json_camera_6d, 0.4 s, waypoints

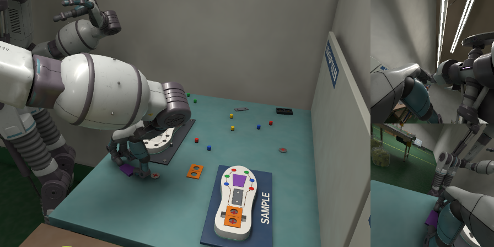R -155 128 854, -8 90 42, -79 -31 52, 28, tips 24 25 133, 25 91 135, 8 54 93. L -439 -405 1104, -78 29 -56, -53 19 83, 119, tips 21 13 152, 30 -130 154, 6 -130 154. Base. Camera 525, 1 -88 -48
{"right": {"position": [-0.155, 0.128, 0.854], "rotation": [-0.607, 0.294, -0.739, -0.791, -0.313, 0.525], "gripper": 0.028, "thumb": [0.024, 0.025, 0.133], "index": [0.025, 0.091, 0.135], "middle": [0.008, 0.054, 0.093]}, "left": {"position": [-0.439, -0.405, 1.104], "rotation": [-0.342, -0.940, -0.008, -0.529, 0.186, 0.828], "gripper": 0.119, "thumb": [0.021, 0.013, 0.152], "index": [0.030, -0.130, 0.154], "middle": [0.006, -0.130, 0.154]}, "base": [0.000, 0.000, 0.000]}

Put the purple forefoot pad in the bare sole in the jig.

{"right": {"position": [-0.155, 0.126, 0.853], "rotation": [-0.607, 0.294, -0.738, -0.791, -0.313, 0.525], "gripper": 0.021, "thumb": [0.024, 0.031, 0.134], "index": [0.025, 0.085, 0.136], "middle": [0.008, 0.054, 0.094]}, "left": {"position": [-0.440, -0.406, 1.104], "rotation": [-0.343, -0.939, -0.008, -0.529, 0.186, 0.828], "gripper": 0.119, "thumb": [0.021, 0.013, 0.152], "index": [0.030, -0.130, 0.154], "middle": [0.006, -0.130, 0.154]}, "base": [0.000, 0.000, 0.000]}
